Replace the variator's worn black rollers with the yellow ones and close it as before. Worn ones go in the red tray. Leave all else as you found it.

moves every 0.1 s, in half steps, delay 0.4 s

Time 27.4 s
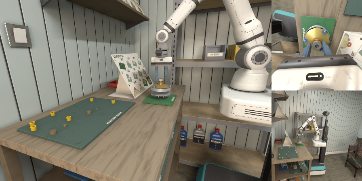C515 R536541449500600500405500531039e603419437

R500500500502570501500
hold
hold
R502500501500492500500
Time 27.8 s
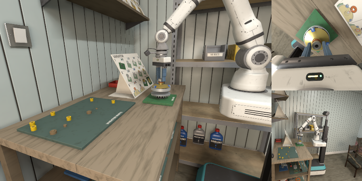C515 R536541449500600500466500594039e603419437

R502500501500450500500
R502500501500404500500
R502500501498384499500
R502500501498380499500
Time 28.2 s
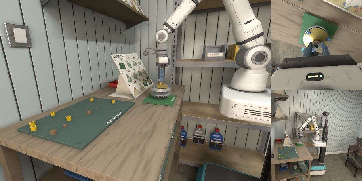C515 R536541449500600500496500600031e603419437

R500500500498380499500
R500500500498380499500
R500500500498380499500
R500500500498380499500
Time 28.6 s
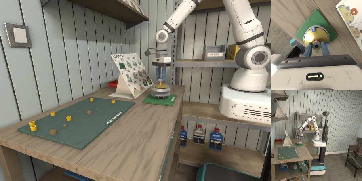C515 R536541449500600500442500581031e603419437

R500500500500380500500
R500500500500380500500
R500500500498380499500
R500500500498380499500
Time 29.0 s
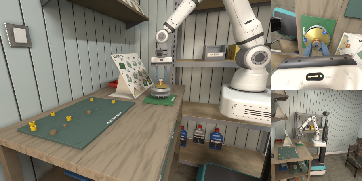C515 R536541449500600500400500505031e603419437

R500500500500380500500
R500500500499380502500
R500498500497380501500
R500498500498380499500
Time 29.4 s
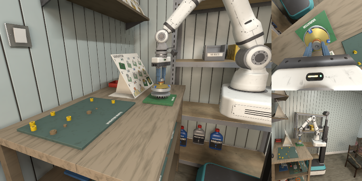C515 R536541449500600500434500425031e603419437

R500500500498380499500
R500500500498380499500
R500500500498380499500
R500498500498380499500
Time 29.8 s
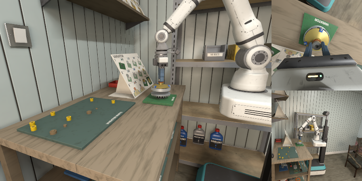C515 R536541449500600500517500401031e603419437

R502498501498380499500
R502498501498380499500
R502498501498380499500
R502498501498380499500
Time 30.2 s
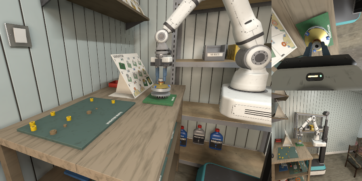C515 R536541449500600500582500443031e603419437

R502498501500380500500
R502498501500388500500
R502500501500428500500
hold
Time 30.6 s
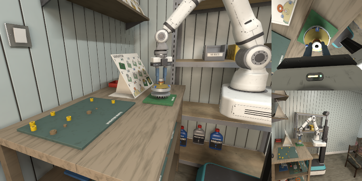C515 R536541449500600500592500539031e603419437

hold
hold
R502500501500500500510
R502500501500500500508
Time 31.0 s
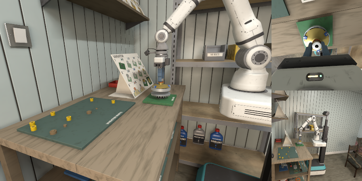C515 R536541449500600501541499591031e603419437

hold
hold
R498498499500528500500
R500498500500574500500
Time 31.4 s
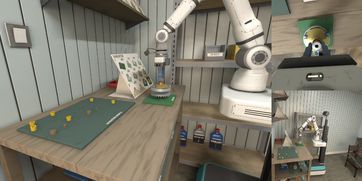C515 R536541449500600501539499592037e603419437

R500500500500608500500
R500500500500618500500
R500500500500620500500
R501500498501620498500
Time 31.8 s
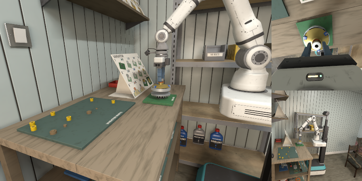C515 R536541449500600500553500585039e603419437

R501500498501620498500
R500500500502620501500
R500500500502620501500
R500498500500620500500
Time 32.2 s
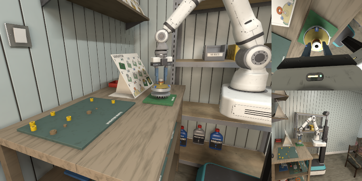C515 R536541449500600500599500513039e603419437

R500500500500620500500
R500500500500620500500
R500500500501620498500
R500498500501620498500
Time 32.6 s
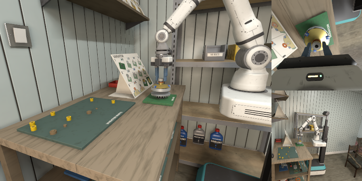C515 R536541449500600500579500439039e603419437

R500500500500618500500
R500500500500618500500
R500500500500620500500
R500500500502620501500
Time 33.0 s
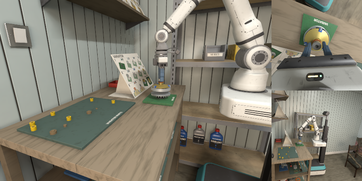C515 R536541449500600500490500400039e603419437

R502498501503620499500
R500498500500620500500
R500500500500620500500
R500500500500620500500
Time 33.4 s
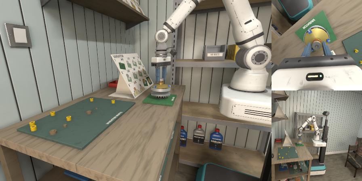C515 R536541449500600500416500445039e603419437

R500500500500620500500
R500500500500620500500
R500500500503620499500
R500500500503620499500
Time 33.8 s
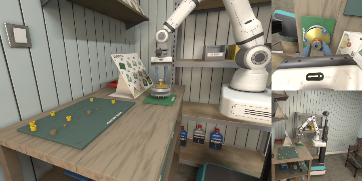C515 R536541449500600500405500531039e603419437

R501500498500592500483
R502500501500546500500
hold
hold
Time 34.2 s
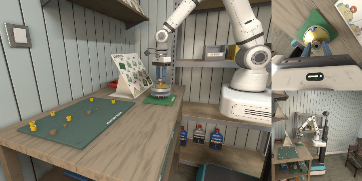C515 R536541449500600500465500594039e603419437

hold
hold
R500498500500472500500
R500498500500424500500
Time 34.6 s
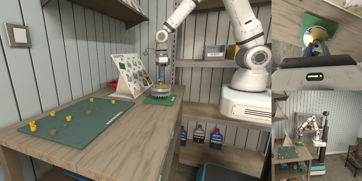C515 R536541449500600500496500600031e603419437

R500498500499392502500
R500498500499382502500
R500498500498380499500
R500498500498380499500
R501498498498380499500
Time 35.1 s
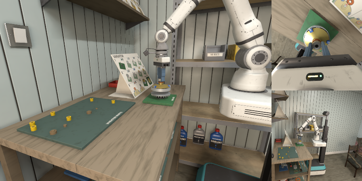C515 R536541449500600500460500592031e603419437

R501498498498380499500
R501498498498380499500
R501498498498380499500
R501498498498380499500
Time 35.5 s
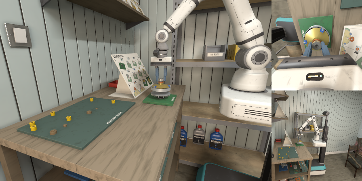C515 R536541450500600500407500537031e603419437

R503498499498380499500
R503498499498380499500
R503498499498380499500
R503498499498380499500
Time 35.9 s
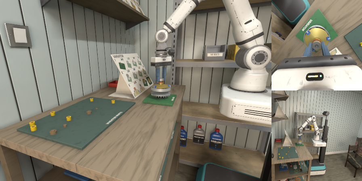C515 R536541450500600500419500441031e603419437

R503498499498380499500
R502498501498380499500
R502498501498380499500
R502498501498380499500
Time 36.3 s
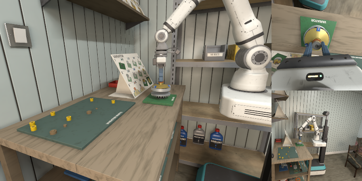C515 R536541449500600500495500400031e603419437

R502498501498380499500
R502498501498380499500
R502498501498380499500
R502498501498380499500
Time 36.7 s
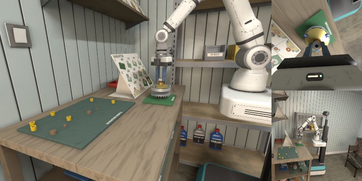C515 R536541449500600500575500434031e603419437

R502498501500380500500
R502498501500380500500
R500498500500380500500
R500498500500408500500
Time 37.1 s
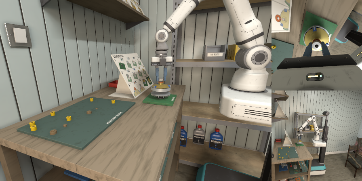C515 R536541449500600500598500518031e603419437

R500498500500456500500
R500498500500488500500
hold
hold
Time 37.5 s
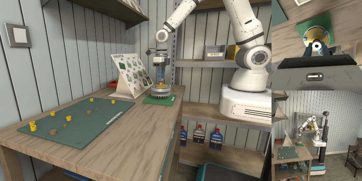C515 R536540449500600500550500587031e603419437

R500498500500500500510
R500498500500500500508
hold
hold
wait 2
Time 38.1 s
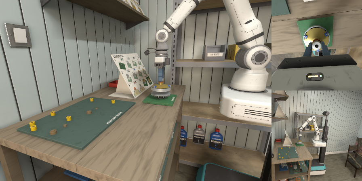C515 R536540449500600500540500592031e603419437

R500500500500526500500
R500500500500574500500
R500500500500608500500
R500500500500618500500
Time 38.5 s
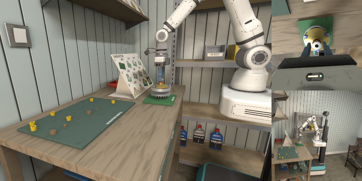C515 R536540449500600500540500592041e603419437

R502500501501620498500
R502500501501620498500
R500500500502620501500
R500500500502618501500
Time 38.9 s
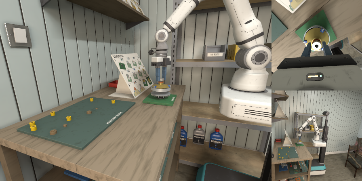C515 R536540449500600500584500555039e603419437

R500500500500618500500
R500500500500620500500
R500500500501620498500
R501498498501620498500
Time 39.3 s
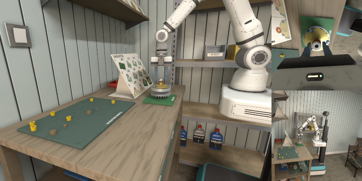C515 R536540449500600500595500469039e603419437

R500498500500620500500
R500500500500618500500
R500500500500618500500
R500500500502620501500
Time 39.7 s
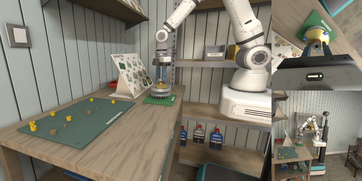C515 R536540449501600500535500406039e603419437

R500500500503620499500
R500500500500620500500
R500500500500592500483
R500498500500544500500
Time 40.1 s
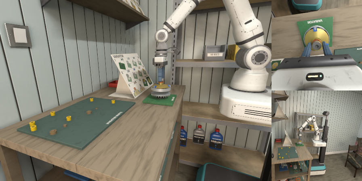C515 R536540449500600500449500414039e603419437

R500498500500512500500
hold
hold
hold
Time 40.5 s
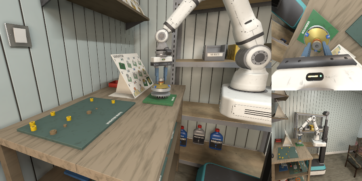C515 R536540449500600500404500471035e603419437

R500500500500472500500
R500500500500426500500
R500500500500392500500
R500500500498382499500
R500500500498380499500
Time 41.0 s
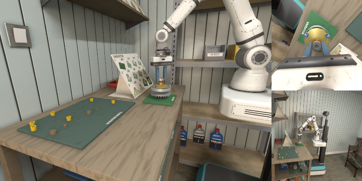C515 R536540449500600500404500470031e603419437

R502500501498380499500
R502500501497380501500
R502500501497382501500
R502500501498382499500
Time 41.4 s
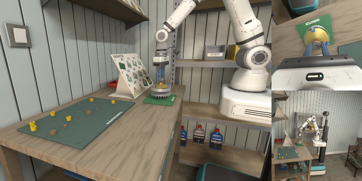C515 R536540449500600500453500412031e603419437

R502500501498380499500
R502500501498380499500
R502500501498380499500
R502500501500380500500
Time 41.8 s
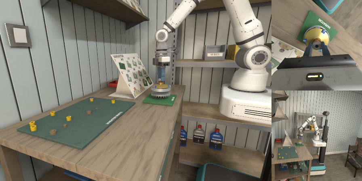C515 R536540449500600500529500404031e603419437

R502500501500380500500
R502500501498382499500
R502500501498382499500
R502500501500380500500
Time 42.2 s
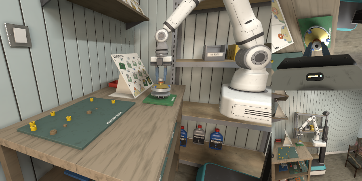C515 R536540449500600500593500463031e603419437

R500500500500380500500
R500500500500408500500
R500500500500454500500
hold
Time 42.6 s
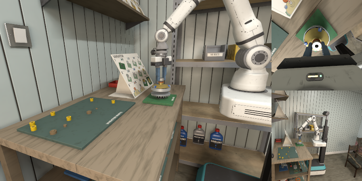C515 R536540449500600500581500558031e603419437

hold
R500496500
R500494500
R500494500
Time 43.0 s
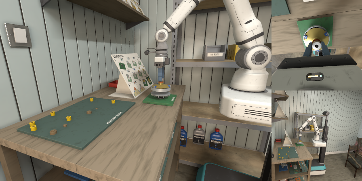C515 R536540449500600501539499592031e603419437

R500494500
hold
hold
hold
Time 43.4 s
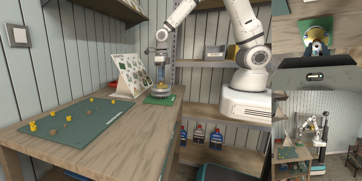C515 R536540449500600501540499592031e603419437

R502490501
R502482505
R507484522500504500500
R512494540500508500500
R522510567500522500500
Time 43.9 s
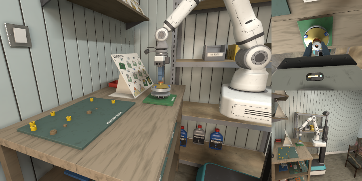C515 R536539449500600501540499592031e604419436

R527522587500538500500
R531536600500550500500
R531550600500554500500
R528568586502554501500
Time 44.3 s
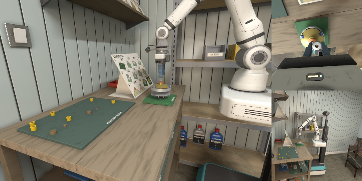C515 R538537456500600500544500590031e606418438

R523580569503552499500
R514582545503542499500
R509576524502530501500
R506560508502516501500
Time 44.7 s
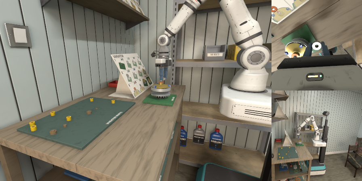C515 R545546476500600499574501568031e604420447

R501542503500506500500
R500528500
R500518500
R500508500
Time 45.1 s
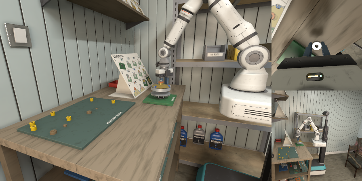C515 R548563485500600500590500545031e595428457

hold
hold
R501500498500500500513
hold
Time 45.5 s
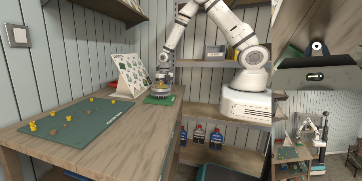C515 R548569485500600500590500543031e590432460

hold
hold
hold
hold
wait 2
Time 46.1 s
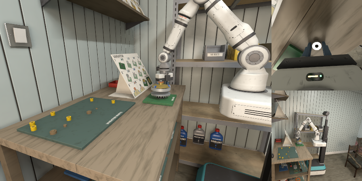C515 R548569485500600500590500543040e590432460

R500488500
R500472500
R498456495500506500500
R495444484500516500500
R488432462500540500500
R481426443500566500500
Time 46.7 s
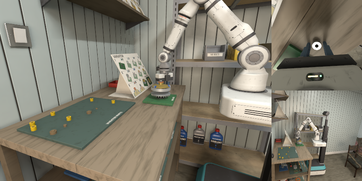C515 R548568485500600500590500543044e591431460

R477428431500580500500
R477434426500584500500
R475440424500586500500
R475444424500582500500
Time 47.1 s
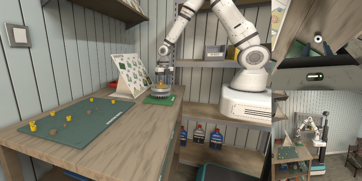C515 R546556481500600500596500529044e597425454

R476454428500572500500
R480468436498558499500
R485492451498536499500
R488512466498518499500
